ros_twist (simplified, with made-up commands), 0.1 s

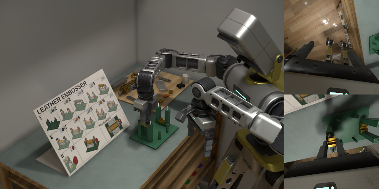R 424 -216 115, 0 0 -100, -81 -59 0, 27. L 369 164 264, 0 0 -100, 0 -100 0, 110. Base. Camera 862 1045 1045, -27 -81 -51, -95 32 -1

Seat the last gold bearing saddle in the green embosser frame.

right_twist: {linear: {x: -0.004, y: 0.002, z: -0.121}, angular: {x: 0.00, y: 0.00, z: 0.00}}
right_gripper: {position: 0.000}
left_twist: {linear: {x: 0.000, y: 0.000, z: 0.000}, angular: {x: 0.00, y: 0.00, z: 0.00}}
left_gripper: {position: 0.110}
cmd_vel: {linear: {x: 0.000, y: 0.000}, angular: {z: 0.00}}
